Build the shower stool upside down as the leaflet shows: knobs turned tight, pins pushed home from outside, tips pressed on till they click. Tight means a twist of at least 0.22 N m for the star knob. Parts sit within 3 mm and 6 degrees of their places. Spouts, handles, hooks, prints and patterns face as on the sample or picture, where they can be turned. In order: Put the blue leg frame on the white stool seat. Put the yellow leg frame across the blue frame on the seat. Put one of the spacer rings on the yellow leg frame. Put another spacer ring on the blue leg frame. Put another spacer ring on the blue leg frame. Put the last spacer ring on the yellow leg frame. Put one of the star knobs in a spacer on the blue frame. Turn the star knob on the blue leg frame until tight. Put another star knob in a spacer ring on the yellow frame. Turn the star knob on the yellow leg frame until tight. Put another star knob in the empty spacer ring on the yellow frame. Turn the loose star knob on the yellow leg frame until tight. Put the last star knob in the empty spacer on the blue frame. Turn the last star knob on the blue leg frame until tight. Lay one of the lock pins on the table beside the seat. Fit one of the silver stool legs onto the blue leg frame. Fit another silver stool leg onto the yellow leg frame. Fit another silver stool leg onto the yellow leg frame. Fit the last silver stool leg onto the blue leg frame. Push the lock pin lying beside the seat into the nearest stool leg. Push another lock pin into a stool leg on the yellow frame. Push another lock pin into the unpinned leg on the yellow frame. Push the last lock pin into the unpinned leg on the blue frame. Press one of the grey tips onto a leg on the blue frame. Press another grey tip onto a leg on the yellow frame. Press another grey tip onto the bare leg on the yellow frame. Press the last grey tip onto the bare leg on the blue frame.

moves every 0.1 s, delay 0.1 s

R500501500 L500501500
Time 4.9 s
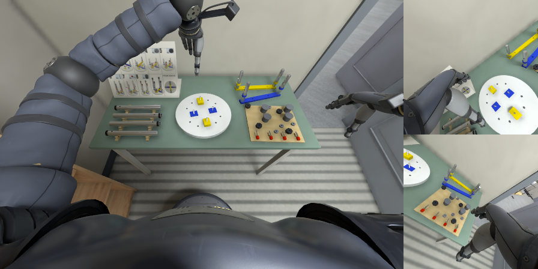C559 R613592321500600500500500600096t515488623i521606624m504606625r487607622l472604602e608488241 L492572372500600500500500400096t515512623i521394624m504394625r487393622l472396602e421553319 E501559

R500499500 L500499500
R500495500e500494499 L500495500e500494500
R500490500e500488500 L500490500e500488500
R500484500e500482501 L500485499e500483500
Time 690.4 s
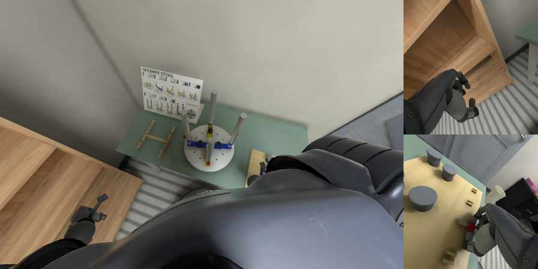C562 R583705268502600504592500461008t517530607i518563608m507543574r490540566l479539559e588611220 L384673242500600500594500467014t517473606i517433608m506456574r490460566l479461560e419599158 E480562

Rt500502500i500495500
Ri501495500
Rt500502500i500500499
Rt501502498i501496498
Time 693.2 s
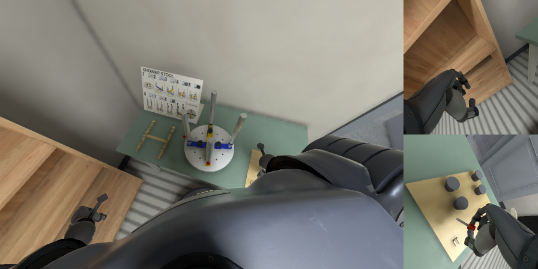C562 R579688288475594478596527509001t518535605i518558608m507544563r490543556l478542551e608602235 L384673242500600500594500467014t517473606i517433608m506456574r490460566l479461560e419599158 E480562

R496495522494484510500e515493528
R496494522494484509500
R495494523494484509500
R495495522494484510500
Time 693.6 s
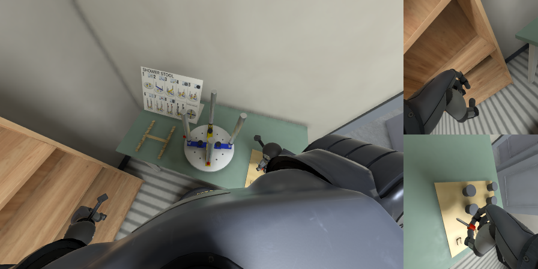C562 R576685296470588463586541528001t518535605i518558608m507544563r490543556l478542551e613600247 L384673242500600500594500467014t517473606i517433608m506456574r490460566l479461560e419599158 E480562

R496495522494484510500
R496495522494484510500
R495495522494484510500
R495494522494484510500
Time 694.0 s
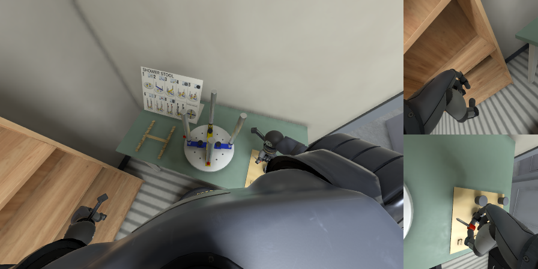C562 R575682304468580449573555541001t518535605i518558608m507544563r490543556l478542551e615599256 L383673242500600500594500467014t517473606i517433608m506456574r490460566l479461560e419599158 E480562

R495494522494484509500
R495495522494484509500
R495495522494484510500
R495495522494484510500
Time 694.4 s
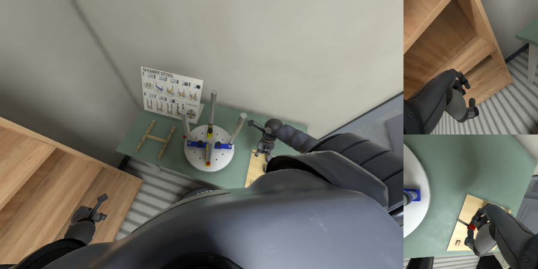C562 R572679314472569433550570551001t518535605i518558608m507544563r490543556l478542551e614599269 L384673242500600500594500467014t517473606i517433608m506456574r490460566l479461560e419599158 E480562

R494495521494484510500
R494495521494484510500
R494495521494484509500
R494495521495484509500
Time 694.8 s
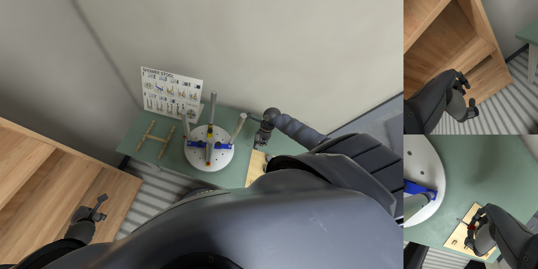C562 R570676322479560423530579554001t518535605i518558608m507544563r490543556l478542551e611601277 L384673242500600500594500467014t517473606i517433608m506456574r490460566l479461560e419599158 E480562

R492495520495484510500
R491496518495485509500
R487500509496489506500
R484504500497494503500
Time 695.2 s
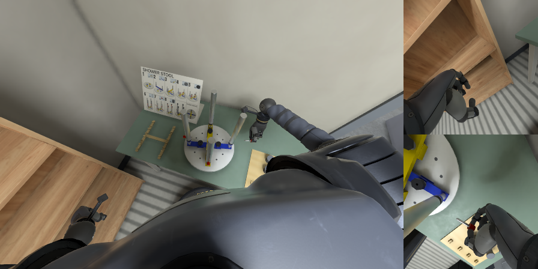C562 R566674329491551414506586551001t518535605i518558608m507544563r490543556l478542551e602604289 L384673242500600500594500467014t517473606i517433608m506456574r490460566l479461560e419599158 E480562

R489504497499498501500
R496502498
hold
R501501500500500500500
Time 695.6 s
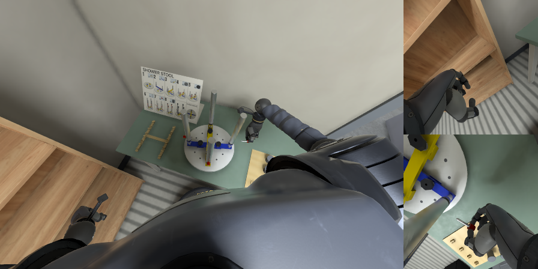C562 R563675328492550414504587550001t518535605i518558608m507544563r490543556l478542551e601606290 L384673242500600500594500467014t517473606i517433608m506456574r490460566l479461560e419599158 E480562

hold
hold
hold
R489500501
R479500502500501499500
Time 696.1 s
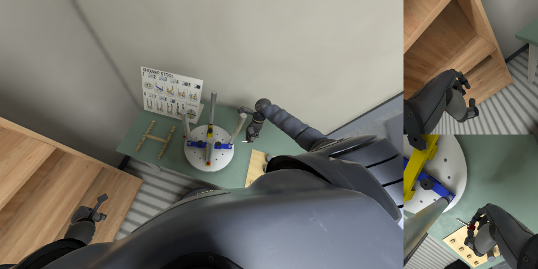C562 R563674329492550414504587550001t518535605i518558608m507544563r490543556l478542551e600606290 L384673242500600500594500467014t517473606i517433608m506456574r490460566l479461560e419599158 E480562

R479500502
R485501502t503520488i505478483m500501500
R489501501
R491501500
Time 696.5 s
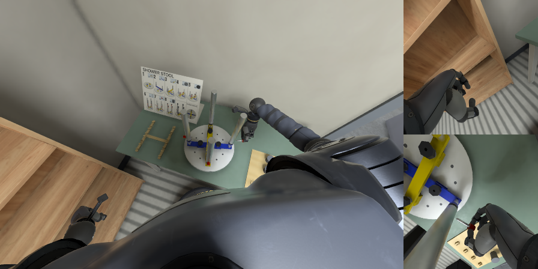C562 R556674329492550414505587550001t518535605i518558608m507545563r490543556l478542551e597608291 L384673242500600500594500467014t517473606i517433608m506456574r490460566l479461560e419599158 E480562

R492501500
R491501501
R491501501
hold
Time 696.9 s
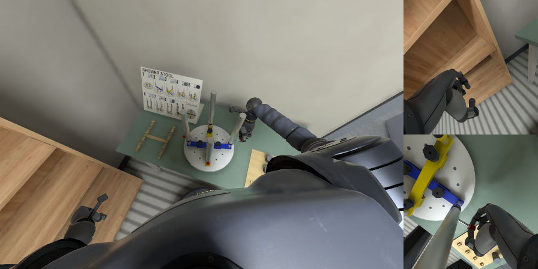C562 R552674329492550414506587550002t516535605i518558608m507545563r490543556l478542551e594609292 L383673242500600500594500467014t517473606i517433608m506456574r490460566l479461560e418599158 E480562

hold
hold
R492501500500502501500
R489502501500503502500
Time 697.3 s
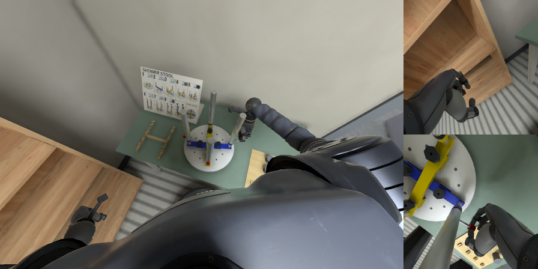C562 R552674329492550414506587550002t516535605i518558608m507545563r490543556l478542551e595609292 L383673242500600500594500467014t517473606i517433608m506456574r490460566l479461560e419599158 E480562

hold
hold
R495500500
hold
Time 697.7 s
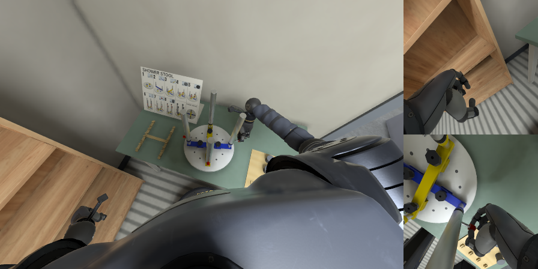C562 R550675330488550414506587549002t516535605i518558608m507545563r490543556l478542551e594610292 L383673242500600500594500467014t517473606i517433608m506456574r490460566l479461560e419599158 E480562

R495501500
R490501501500501501500
R485500501
R484500501501501501500t506520489
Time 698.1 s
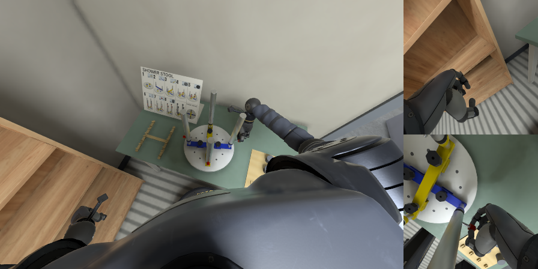C562 R549675330487549414506587549002t516535605i518558607m507545563r490543556l478542551e593611292 L383673242500600500594500467014t517473606i517433608m506456574r490460566l479461560e419599158 E480562

R484500501
R486501501
R488501501
R491501501
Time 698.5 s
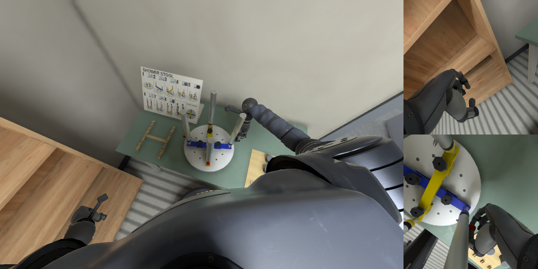C562 R545675330487550415506587550002t516535605i518558607m507545563r490543556l478542551e591612293 L383673242500600500594500467014t517473606i517433608m506456574r490460566l479461560e419599158 E480562

hold
hold
R498502500t503511495i502488493
R503503499t500501500i500499500
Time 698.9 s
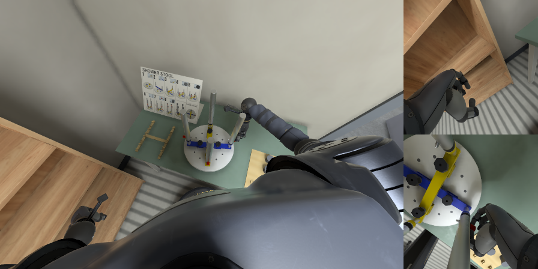C562 R545675330486550415506586550002t516535605i518558607m507545563r490543556l478542551e591612292 L383673242500600500594500467014t517473606i517433608m506456574r490460566l479461560e419599158 E480562

R503503499t500499500i500501500
Rt500498500i500503500
Rt500497499i500503499
Rt499493500i499507500m500499503r500499502l500499501
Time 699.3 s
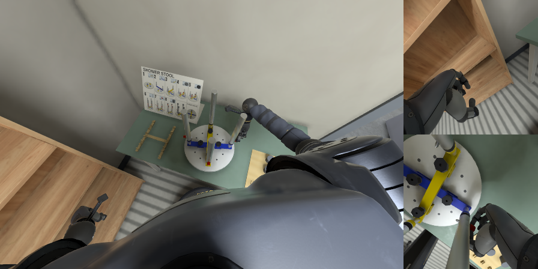C562 R546675330486550415506586550007t517532606i518561607m507545563r490543556l478542551e592611292 L384673242500600500594500467014t517473606i517433608m506456574r490460566l479461560e419599158 E480562

Rt500493500m500498507r500497503l501497503
Rm500498507r500498506l500498505
R502500501t501500501m499500506r500499504l500499503
R513498504m499500505l500500502
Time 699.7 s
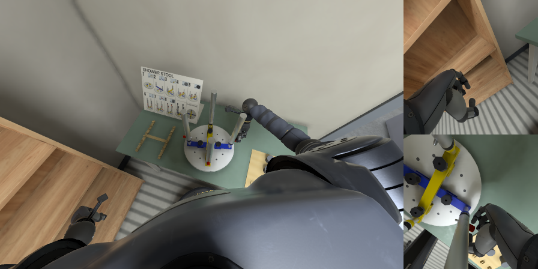C562 R546675330487550414506587550015t517525606i517567608m507543570r490541561l478539555e592611292 L384673242500600500594500467014t517473606i517433608m506456574r490460566l479461560e419599158 E480562

R526496507r500500502l501500502
R534496504504504497500m500500502
R536498499509508494500r500500502
R532501492512510492500r500500502l500500502
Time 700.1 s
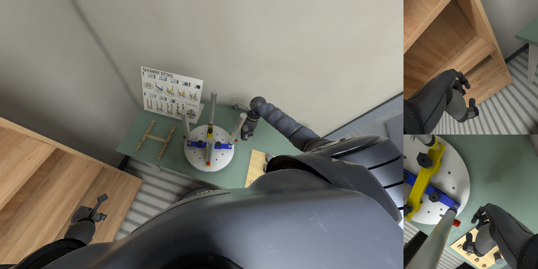C562 R557674331485554417510584553014t517527607i517567608m506543574r490541563l479539557e597608290 L384673242500600500594500467014t517473606i517433608m506456574r490460566l479461560e419599157 E480562

R527503488513511491500r500500502
R523503488513511491500r500500502l500500502
R522503489513511492500r500500502
R522504488513510492500
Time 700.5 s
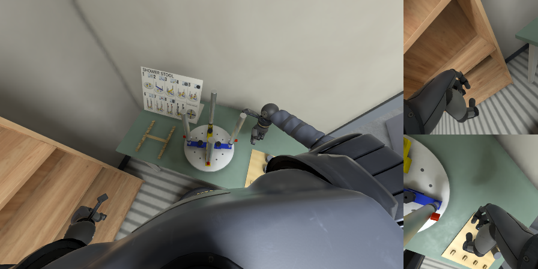C562 R569675327480573434532568566014t517527607i517567608m506543574r490540566l479539559e612600277 L384673242500600500594500467014t517473606i517433608m506456574r490460566l479461560e419599158 E480562

R522504487513510492500
R522504488513511491500
R522504488513511491500
R522505487513511491500
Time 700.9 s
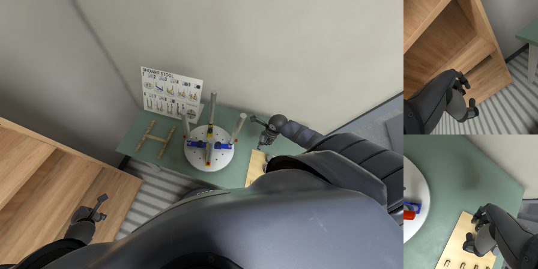C562 R579677323481586453550549571014t517527607i517567608m506543574r490540566l479539559e618594265 L383673242500600500594500467014t517473606i517433608m506456574r490460566l479461560e419599158 E480562

R522505487513511492500
R521505487513511492500
R521505487512511491500
R521505487512511491500
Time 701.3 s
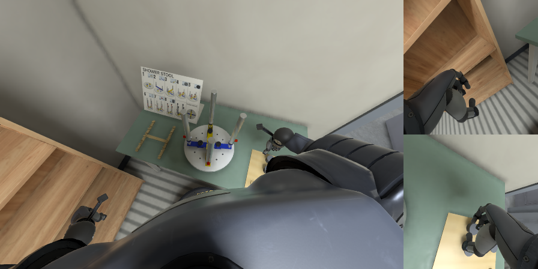C562 R587678319485595471564532570014t517527607i517567608m506543574r490540566l479539559e619592255 L383673242500600500594500467014t517473606i517433608m506456574r490460566l479461560e419599158 E480562

R521505488513510491500
R521506488513510491500
R519506489512510492500
R515504491509508494500
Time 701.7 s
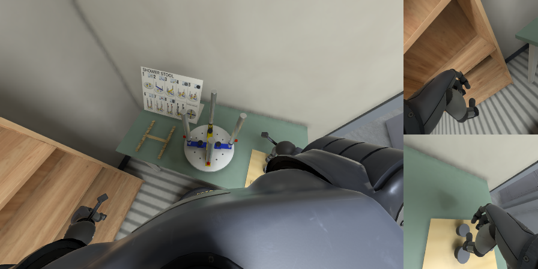C562 R597680315494599491577510563014t517527607i517567608m506543574r490540566l479539559e616594241 L384673242500600500594500467014t517473606i517433608m506456574r490460566l479461560e419599158 E480562

R511503494507506495500
R506503496
hold
hold
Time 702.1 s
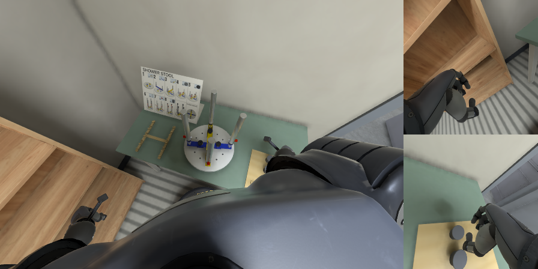C562 R601681313500600499582501557014t517527607i517567608m506543574r490540566l479539559e612596233 L384673242500600500594500467014t517473606i517433608m506456574r490460566l479461560e419599158 E480562

hold
Rt500499501i500501502m500500501
Rt501494509i499509511m500501512
Rt501480516i501522517m499509532
Rt500469515i503532513m499538547
Rt499470508i506527505m500560538
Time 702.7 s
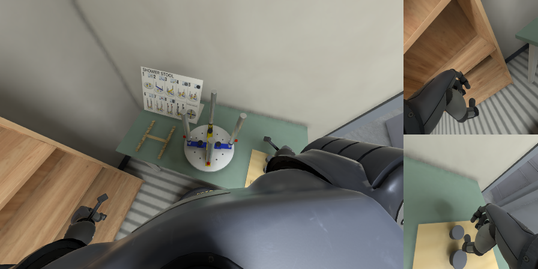C562 R601681313500600499582501557036t518514620i517584623m505546597r490540566l479539559e612596234 L384673242500600500594500467014t517473606i517433608m506456574r490460566l479461560e419599158 E480562

Rt498481501i504513500m501552518
Rt498491498i504505499m501530502
hold
hold
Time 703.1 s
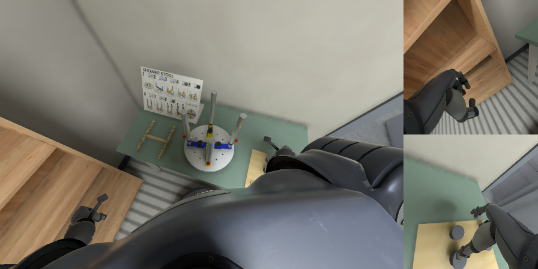C562 R601681313500600499582501557096t516490624i522604625m506603626r490540566l479539559e612596234 L384673242500600500594500467014t517473606i517433608m506456574r490460566l479461560e419599158 E480562

hold
hold
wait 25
R498512502501500500500t500512502i500492501m500495500e497506504
R496523504t500519502i500485501m500488500e492513506
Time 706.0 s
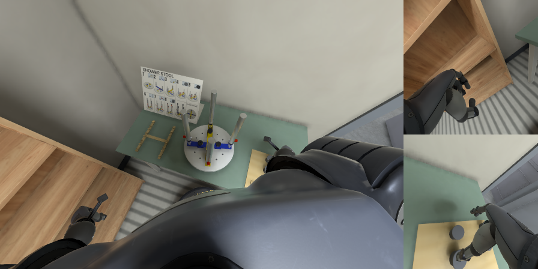C562 R601682313500600500582501557096t515488623i524605624m506606625r490540566l479539559e612597234 L384673242500600500594500467014t517473606i517433608m506456574r490460566l479461560e419599158 E480562

R496528503i500486500m500488500e489517506
R497528502t500513500i500489500m500488500e488516505
R499525501t500505500i500495500m500488500e490513504
R500519501t500504500i500494500m500489500e492510504
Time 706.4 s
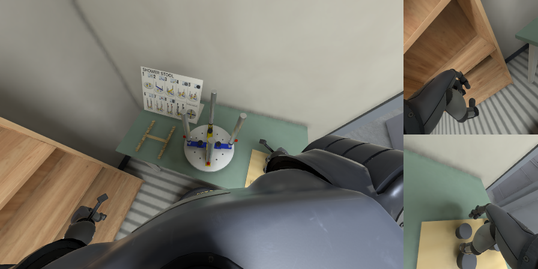C562 R599693314500600500582500557066t515508624i523588625m506591625r490540566l479539559e607604236 L384673242500600500594500467014t517473606i517433608m506456574r490460566l479461560e419599158 E480562

R500512500i500495500m500495500e496505502
Rt500504500i500498500e499501501
Rt500516498i500493500m500494499r500500498l500500498
Rt500504500i500497500m500497500r500500499l501500500
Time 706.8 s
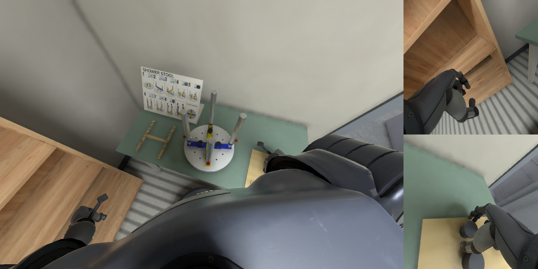C562 R599697314500600500582500557058t515511625i523583625m506584625r490540566l479539559e606605237 L383673242500600500594500467014t517473606i517433608m506456574r490460566l479461560e419599158 E480562

Rt500496500i501500500m501499500r500499500
Ri500503500r500500501l500500501
hold
Rm500501500
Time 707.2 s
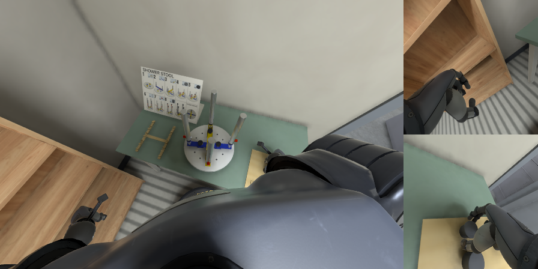C562 R599697314500600500582500557055t515512624i524582625m507582625r490540566l479539559e606605237 L384673242500600500594500467014t517473606i517433608m506456574r490460566l479461560e419599158 E480562

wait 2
Rt500506500i500495500m500495500
hold
Ri500495500m500495500
Rt500504500i500495500m500495500
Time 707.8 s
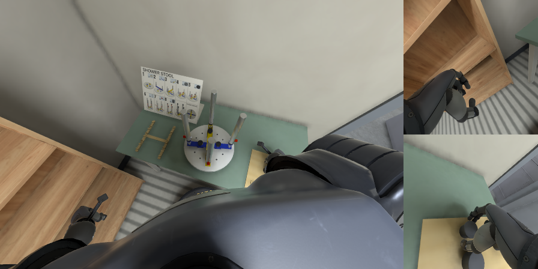C562 R599697314500600500582500557047t515516624i523578625m507578625r490540566l478539560e606605237 L384673242500600500594500467014t517473606i517433608m506456574r490460566l479461560e419599158 E480562

Rt500504500i500495500m500495500
Ri500495500m500495500
Rt500504500i500495500m500495500
Rt500504500i500495500m500495500
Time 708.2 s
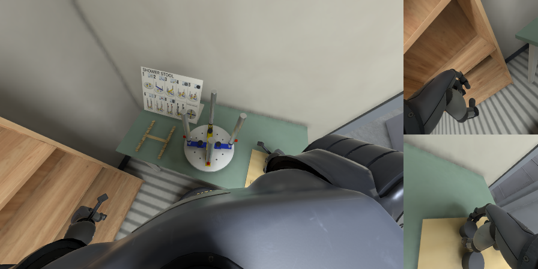C562 R600697314500600500582500557037t515520624i523572625m507572625r490540566l478539560e606605237 L384673242500600500594500467014t517473606i517433608m506456574r490460566l479461560e419599158 E480562

Rt500501500i500495500m500498500
Rt499499500i500495500m500501500
Rt500509498i500497499m500496498
Rt502527493i499490497m499488496r500500498l501500498
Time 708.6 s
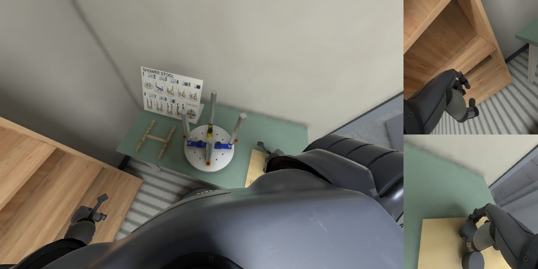C562 R600697314500600500582500557035t515519625i524567626m507571625r490540566l478539560e606605237 L384673242500600500594500467014t517473606i517433608m506456574r490460566l479461560e419599158 E480562

Rt504534489i498486495m499484494r500500497
Rt503530490l501500497
Rt503530490i498484495m500483494r500500497
Rt503530489r500500497l501500497
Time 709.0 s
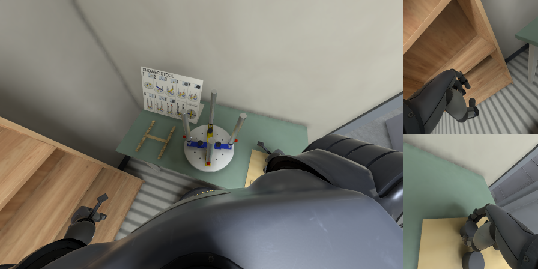C562 R599697314500600500582500557028t516525624i523567625m506569625r490540563l479539557e606605237 L384673242500600500594500467014t517473606i517433608m506456574r490460566l479461560e419599158 E480562

Rt503531489i498484495
Rt503533488m499482493r500500497l500500498
Ri497483495l500500498
R500493500t503534486i497483494r499500497l500500498
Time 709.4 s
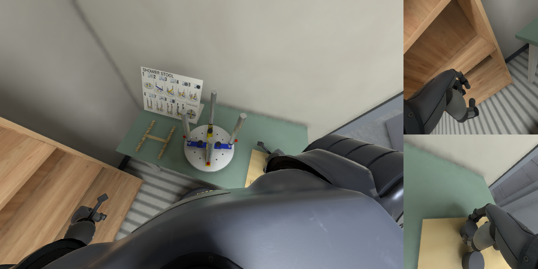C562 R599697314500600500582500557028t516525624i524567625m507569625r491540559l479539554e606605237 L384673242500600500594500467014t517473606i517433608m506456574r490460566l479461560e419599158 E480562

R499480500t504535486i498482494m499481492r499501498l500501498
R497467503500499500500t504536486
R493460507499496500500t504536485i498481493m499480492r500501499l500501499e519480503
R488457514497492501500t504538483i497480493m498479491r500501499l500501499e522478513
